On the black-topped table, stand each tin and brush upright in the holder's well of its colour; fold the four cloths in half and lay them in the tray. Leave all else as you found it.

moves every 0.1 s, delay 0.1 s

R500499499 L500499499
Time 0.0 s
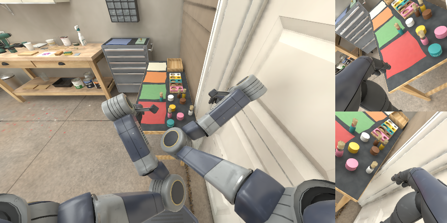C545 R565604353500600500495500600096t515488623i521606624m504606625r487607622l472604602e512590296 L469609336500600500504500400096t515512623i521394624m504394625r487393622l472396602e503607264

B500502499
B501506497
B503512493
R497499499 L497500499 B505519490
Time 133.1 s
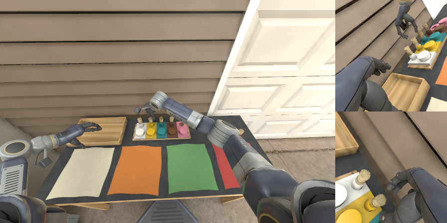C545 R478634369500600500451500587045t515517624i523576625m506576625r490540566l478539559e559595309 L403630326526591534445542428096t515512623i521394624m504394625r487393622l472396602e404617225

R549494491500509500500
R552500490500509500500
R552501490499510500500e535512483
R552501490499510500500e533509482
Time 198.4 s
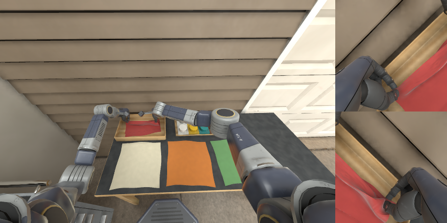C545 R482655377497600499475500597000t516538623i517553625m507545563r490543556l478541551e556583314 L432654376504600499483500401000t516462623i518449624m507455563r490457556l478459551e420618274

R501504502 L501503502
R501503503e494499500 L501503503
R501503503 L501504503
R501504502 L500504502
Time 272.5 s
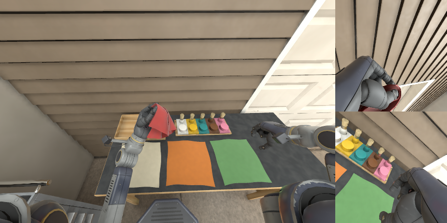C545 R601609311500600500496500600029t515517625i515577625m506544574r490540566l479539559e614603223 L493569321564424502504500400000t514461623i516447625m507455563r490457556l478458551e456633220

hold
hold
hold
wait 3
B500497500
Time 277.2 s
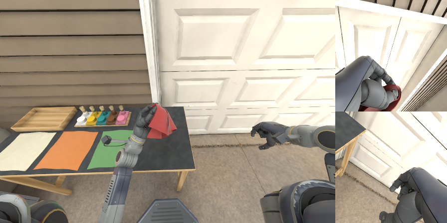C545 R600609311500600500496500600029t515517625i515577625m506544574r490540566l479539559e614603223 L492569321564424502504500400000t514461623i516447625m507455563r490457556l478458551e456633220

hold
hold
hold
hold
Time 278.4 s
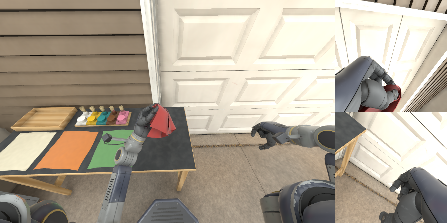C545 R601609311500600500496500600029t515517625i515577625m506544574r490540566l479539559e614603223 L493571324569428502504500400000t514461623i516447625m507455563r490457556l478458551e455634222

L504514515499500513500
L505516517499500515500
L506517519500500515500
L506516519500500516500
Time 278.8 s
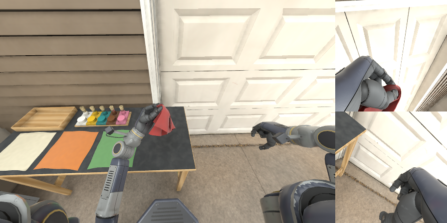C545 R601609311500600500496500600029t515517625i515577625m506544574r490540566l479539559e614603223 L496578331582443503503500400000t514461623i516447625m507455563r490457556l478458551e452635229

L506516519500500516500
L506517519499500516500
L506517519499499516500
L506516519500499516500
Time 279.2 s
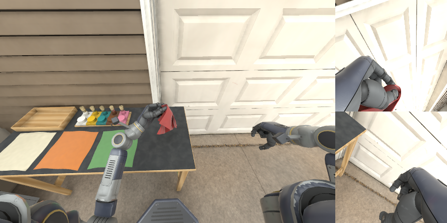C545 R601609311500600500496500600029t515517625i515577625m506544574r490540566l479539559e614603223 L500587340593464503503500400000t514461623i516447625m507455563r490457556l478458551e447636239

L507516518500500516500
L507516518499500516500
L507515518499500516500
L506514517500500515500
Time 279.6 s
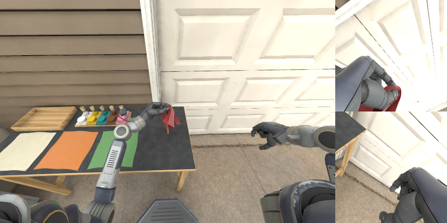C545 R601609311500600500496500600029t515517625i515577625m506544574r490540566l479539559e614603223 L504595349599487503503500400000t514461623i516447625m507455563r490457556l478458551e443634248

L505513515500500512500
L505511512500499510500
L503507508500499508500
L502504505500500506500
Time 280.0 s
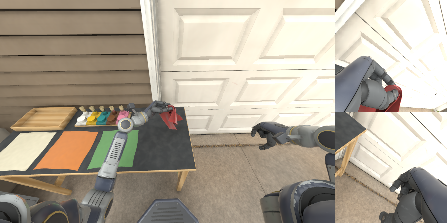C545 R601609311500600500496500600029t515517625i515577625m506544574r490540566l479539559e614603223 L506601355600505503503500400000t514461623i516447625m507455563r490457556l478458551e439632257

L501502503
hold
hold
hold
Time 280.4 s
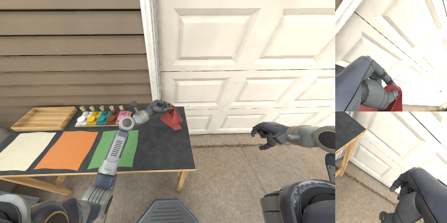C545 R601609311500600500496500600029t515517625i515577625m506544574r490540566l479539559e614603223 L507603357600509503503501400000t514461623i516447625m507455563r490457556l478458551e438631259

hold
hold
hold
hold
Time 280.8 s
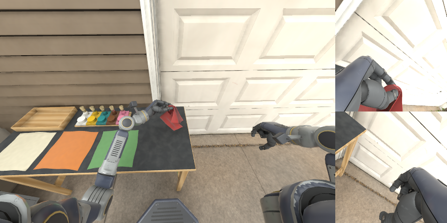C545 R601609311500600500496500600029t515517625i515577625m506544574r490540566l479539559e614603223 L507603357600509503503501400000t514461623i516447625m507455563r490457556l478458551e438631259

hold
hold
hold
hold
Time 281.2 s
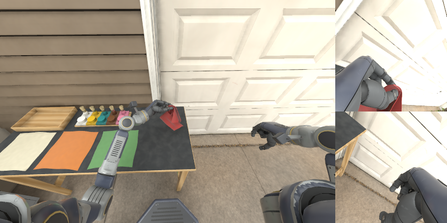C545 R601609311500600500496500600029t515517625i515577625m506544574r490540566l479539559e614603223 L507603357600509503503501400000t514461623i516447625m507455563r490457556l478458551e438631259

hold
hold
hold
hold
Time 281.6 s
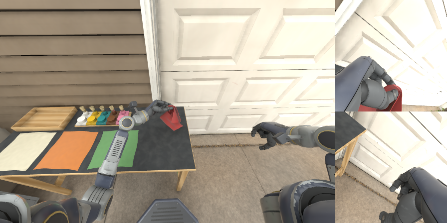C545 R601609311500600500496500600029t515517625i515577625m506544574r490540566l479539559e614603223 L507603357600509503503501400000t514461623i516447625m507455563r490457556l478458551e438631259

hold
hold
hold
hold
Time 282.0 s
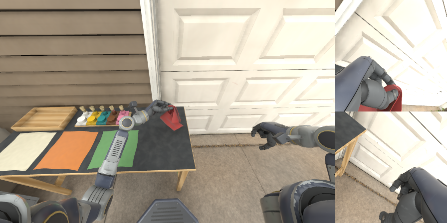C545 R601609311500600500496500600029t515517625i515577625m506544574r490540566l479539559e614603223 L507603357600509503503501400000t514461623i516447625m507455563r490457556l478458551e438631259

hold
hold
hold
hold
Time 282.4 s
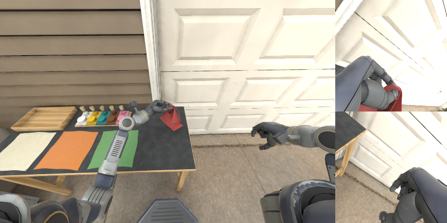C545 R601609311500600500496500600029t515517625i515577625m506544574r490540566l479539559e614603223 L507603357600509503503501400000t514461623i516447625m507455563r490457556l478458551e438631259

R493498502501502502500t500506500i500494500e497507509 L498499500500498500500
R487496505501504505500i500490500e495514518 L497499501500497500500
R481495508501505507500i500495500e492518525 L496500502500497500500
R476495510502507508500t500505500i500496500e493515525 L496500503500496500500
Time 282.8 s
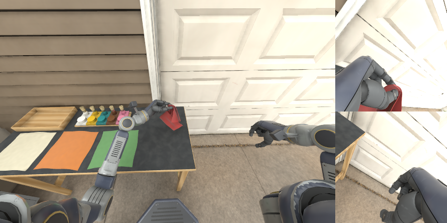C545 R597608313495600501500499600021t515521625i515570625m506544574r490540566l479539559e613606227 L506602357599509506506501400000t514461623i516447625m507455563r490457556l478458551e439632259

R470494513502509510500t500504500i500498500e497509523 L495499503500494500500
R467492514502510512500t501507499i501492499m500500499r500500499e499504522 L495499503500494500500
R466492515503510512500t500502500i500498500m500499500e499503522 L495499504500493500500
R466493515503510513500t501509498i501492498m500500499r500500499l500500499 L494499506500492500500
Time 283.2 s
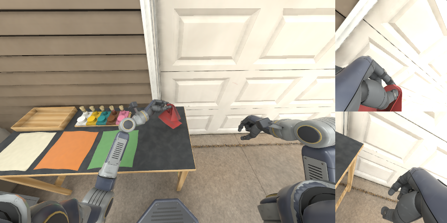C545 R582605320477597506516497599012t515528624i516565625m506543574r490540566l479539559e611611239 L504603360598509516516500401000t514461623i516447625m507455563r490457556l478458551e440632257

R465493515503510513500t499499500i499502500m500500501r500500501l501500500 L494500507500492500500
R465492516503511513500 L493499507500491499500
R465493516502511513500t499495501l500500501 L493499506500491499500
R465494516503511513500i500502501 L493499506500491500500
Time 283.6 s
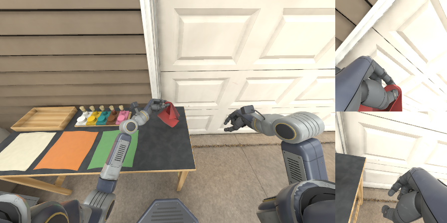C545 R568603326462592514530498595012t515528624i515566625m506543575r490540566l479539559e609613247 L502602363596509527527500404000t514461623i516447625m507455563r490457556l478458551e441633256

R465496519505511512500e489506522 L494500507500491500500
R464499522506510511500r500500499 L494499507500491500500
R464501524506510510500 L494499506500491500500
R465502526507511510500 L493499506501491500500
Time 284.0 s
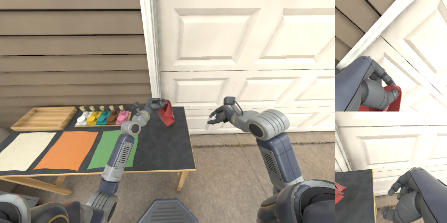C545 R552601336450583526545499589015t515526624i515567626m506543575r490540566l478539560e605615257 L499602367591509539540500408000t514461624i516447625m507455563r490457556l478458551e443633255

R465502527508511511500 L494500506501492500500
R465503527508511511500e477509518 L495499505500493500500
R466503526507511510500e479506519 L496499504500494500500
R467503525507510509500e478506518 L496499504500494500500
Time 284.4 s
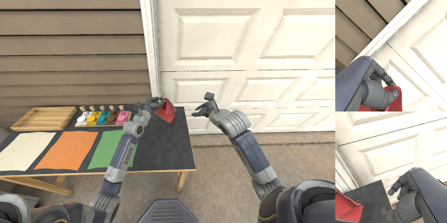C545 R537602349444570543559499580015t515526624i515567626m506543575r490540566l478539560e595620266 L497602371586509550550500413000t514461624i516447625m507455563r490457556l478458551e446634255

R471503521506508508500e479505516 L497499503500495500500
R476502517505507507500e483503513 L497499502500496500500
R483501513504506505500e487501510 L497499502500497500500
R488500509503504504500e491500507 L499500501500497500500
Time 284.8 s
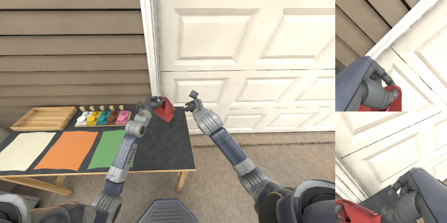C545 R525603358442560555569500573015t515526624i515567626m506543575r490540566l478539560e586622273 L496602372583509555556500417000t514461624i516447625m507455563r490457556l478458551e448634255

R494500504502502502500e496500504 L499499500
hold
hold
hold
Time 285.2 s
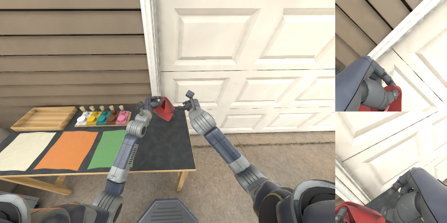C545 R522603360442558558571500571015t515526624i515567626m506543575r490540566l478539560e584622275 L495602373582509557557500418000t514461624i516447625m507455563r490457556l478458551e449634255

hold
hold
hold
hold
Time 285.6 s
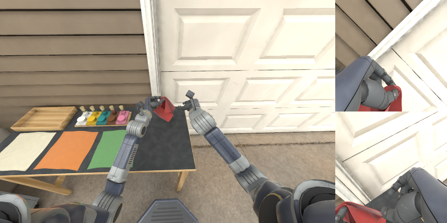C545 R522603360442558558571500571015t515526624i515567626m506543575r490540566l478539560e584622275 L495602373582509557557500418000t514461624i516447625m507455563r490457556l478458551e449634255

hold
hold
hold
hold
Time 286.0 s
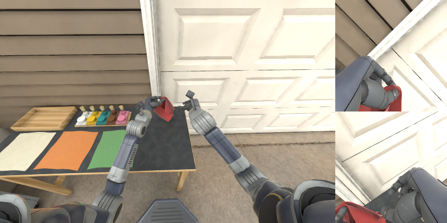C545 R523603360442558558571500571015t515526624i515567626m506543575r490540566l478539560e584622275 L495602373582509557557500418000t514461624i516447625m507455563r490457556l478458551e449634255

hold
hold
hold
hold
hold
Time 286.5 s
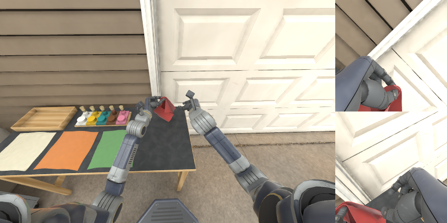C545 R523603360442558558571500571015t515526624i515567626m506543575r490540566l478539560e584622275 L495602373582509557557500418000t514461624i516447625m507455563r490457556l478458551e449634255

hold
hold
hold
R497501499500501500500
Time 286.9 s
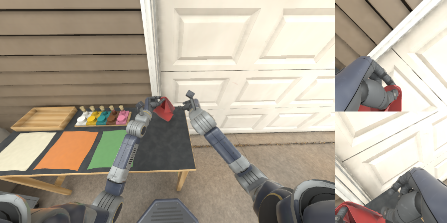C545 R523603360442558558571500571015t515526624i515567626m506543575r490540566l478539560e584622275 L495602373582509557557500418000t514461624i516447625m507455563r490457556l478458551e449634255

R493503499500503500500
R489505499500504500500
R487507500500504500500
R486509502500504500500
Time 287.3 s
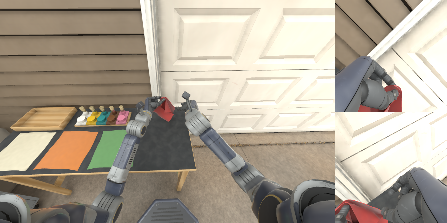C545 R519605361445558560574500568015t515526624i515567626m506543575r490540566l478539560e582622277 L495602373582509557557500418000t514461624i516447625m507455563r490457556l478458551e449634255

R486509504500504500500
R487510507
R490509509
R492508508
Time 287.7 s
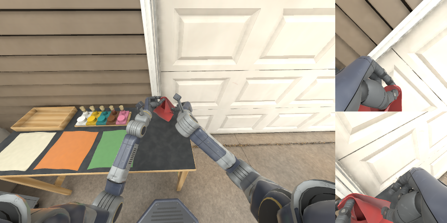C545 R514610363447558562576500564015t515526624i515567626m506543575r490540566l478539560e577622280 L495602373582509557557500418000t514461624i516447625m507455563r490457556l478458551e449634255

R493506507
R495505505
R496504503e500497504
R498502501
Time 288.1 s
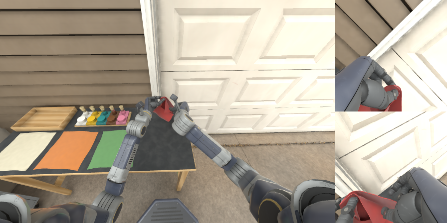C545 R511613367447558562577500564015t515526624i515567626m506543575r490540566l478539560e576621281 L495602373582509557557500418000t514461624i516447625m507455563r490457556l478458551e449634255

hold
R500499499
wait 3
Rt501506500i500495500
hold
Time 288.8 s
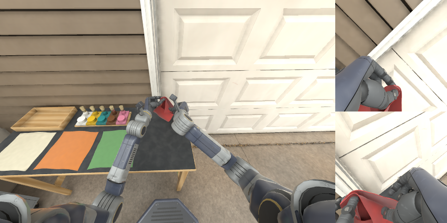C545 R511613367447558562576500564015t515526624i515567626m506543575r490540566l478539560e576621282 L495602373582509557557500418000t514461624i516447625m507455563r490457556l478458551e449634255

Ri500494500
Rt500505500i500494500
Ri500494500
Rt500504500i501494500
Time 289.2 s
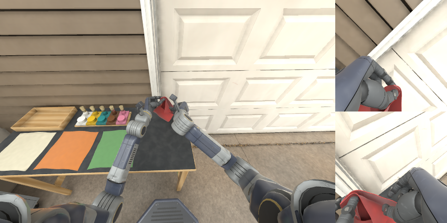C545 R511613367447558562576500564005t516532624i515561626m506543575r490540566l478539560e576621282 L495602373582509557557500418000t514461624i516447625m507455563r490457556l478458551e449634255

Rt500505500i501494500
Rt500505500i501494500
Rt499505500i500495499
Rt500505500i501494499
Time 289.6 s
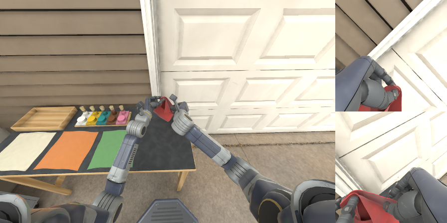C545 R511613367447558562576500564000t516538625i516554626m506543575r490540566l478539560e576621282 L495602373582509557557500418000t514461624i516447625m507455563r490457556l478458551e449634255

Rt500507499i501494498
Rt500508499
Rt500506498m500500499
Rt501513496i502490497m500500498r500500499l501500498
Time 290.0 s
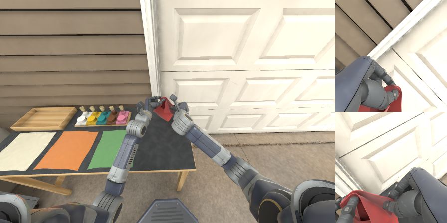C545 R511613367447558562576500564000t515538626i517552626m506543575r490540566l478539560e576621282 L495602373582509557557500418000t514461624i516447625m507455563r490457556l478458551e449634255

Rt501518494i502486495m500500497r500500497
Rt502519494m500500497l501500497
Rm500500497r500500497
Rm500500497r500500497l501500497
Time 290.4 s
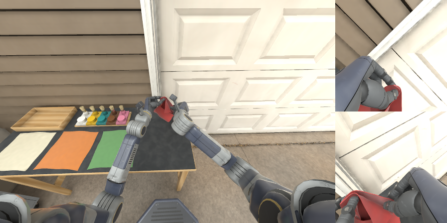C545 R511613367447558562576500564000t514538626i517550625m506544572r490540564l479539558e576621282 L495602373582509557557500418000t514461624i516447625m507455563r490457556l478458551e449634255

Rm500500497r500500497
Rm500500497r500500497l500500498
Rm500500497r500500497l500500498
Rm500500497l500500498
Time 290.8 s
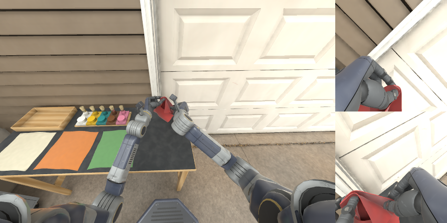C545 R511613367447558562576500564000t514538626i517551625m506544568r490540560l479539555e576621282 L495602373582509557557500418000t514461624i516447625m507455563r490457556l478458551e449634255

Rm500500497r500501498l500501498
Rm500500497
Rm500501498r499501499l500501499
Rr499501499l500501499
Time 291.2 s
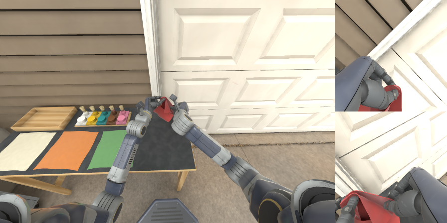C545 R511613367447558562576500564000t514538626i517551625m506544564r491541558l479540552e576621282 L495602373582509557557500418000t514461624i516447625m507455563r490457556l478458551e449634255

Rm500501499
Rr500501499l500501499
Rr500502499
hold
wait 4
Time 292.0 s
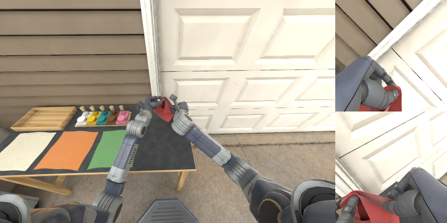C545 R511613367447558562576500564000t514538626i517551625m506545563r490543556l478542551e576621282 L495602373582509557557500418000t514461624i516447625m507455563r490457556l478458551e449634255

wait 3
Lt502492497i502507497m500501501r500500501
Lt501502499i500497499m500500502r500501504l501502502
Lt501512501i499487501m500503507r500503505l500501504
Lt500515501i498485501m500501506r500501505l501502507
Li498487501
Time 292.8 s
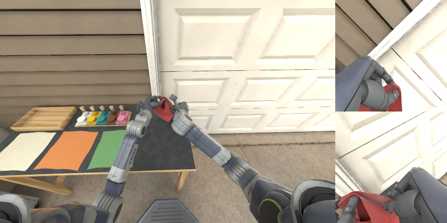C545 R511613367447558562576500564000t514538626i517551625m506545563r490543556l478542551e576621282 L495602373582509557557500418000t515464623i517443624m507456566r490459559l479460553e449634255

Li499494500m499500502r500500502l500501504
Lm499500502r500500502l500500502
Lm500500502r500500502
Lm500500502r500500502
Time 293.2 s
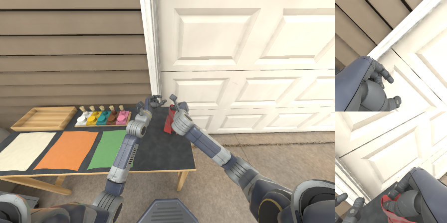C545 R511613367447558562576500564000t514538626i517551625m506545563r490543556l478542551e576621282 L495602373582509557557500418017t515476624i515430625m506457571r490460563l479461559e449634255

Lm500500502r500500502
Lm500500502
Lm500500502
R500497499 L499499498i500501500
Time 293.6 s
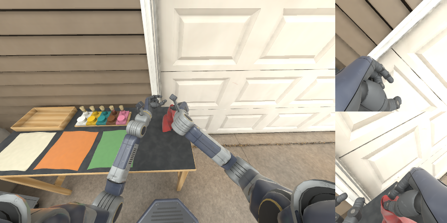C545 R511613367447558562576500564000t514538626i517551625m506545563r490543556l478542551e576621282 L495602373582509557557500418018t515476624i515430625m506457573r490459566l479461560e449634255

R500493499 L496498496
R500488499 L494498494
R500483499 L492497493
R500480497 L490497492
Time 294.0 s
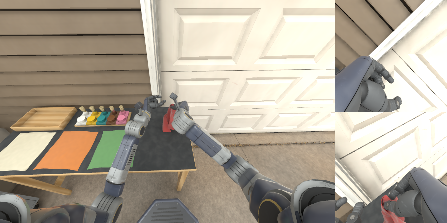C545 R511610367447558562576500564000t514538626i517551625m506545563r490543556l478542551e576620284 L494602372581509557557500418018t515476624i515430625m506457574r490459566l479461560e448634253

R501478496500499500500 L488496491
R502480496499495498500e507490510 L486495490
R503484497498489495500e514488508 L484494488
R504487496497486493500 L483497487500502500500
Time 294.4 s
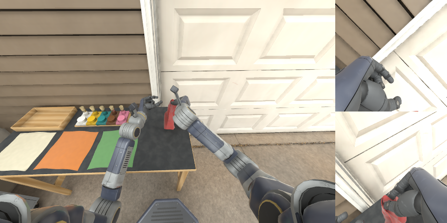C545 R511602366446559560574500567000t513538626i517550625m506545563r490543556l478542551e576616288 L489601368581509557557500418018t515476624i515430625m506457574r490459566l479461560e447634250

R504487495497485493500 L483501487500503501500
R503486495497485493500 L483505488499506503500
R504486495497485493500 L484509489498509505500
R504486494497485494500i502486495 L485511490498511506500
